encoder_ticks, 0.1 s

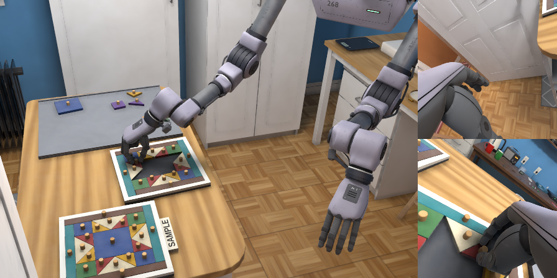R joints 20 14 59 -16 -51 53, 570 -475 34, 4 -1 -100, 69 -73 4, 10, tips 15 33 124, 22 60 125, 5 57 125, -11 40 63, -27 38 56. L joints 19 -12 81 -12 -64 2, 594 186 104, 0 0 -100, -100 0 0, 96, tips 15 12 123, 26 -105 124, 5 -106 125, -16 -106 122, -40 -102 103. Torso joints 716. Base. Camera 1418 331 894, -70 -44 -56, -54 84 1
2281,2209,2717,1864,1463,2645,10,15,33,124,22,60,125,5,57,125,-11,40,63,-27,38,56,2266,1916,2971,1907,1325,2071,96,15,12,123,26,-105,124,5,-106,125,-16,-106,122,-40,-102,103,716,0,0,2048

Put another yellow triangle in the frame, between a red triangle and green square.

2280,2210,2724,1866,1457,2643,22,15,28,124,22,65,125,5,66,125,-11,40,65,-27,37,58,2266,1916,2971,1907,1325,2071,96,15,12,123,26,-105,124,5,-106,125,-16,-106,122,-40,-102,103,716,0,0,2048
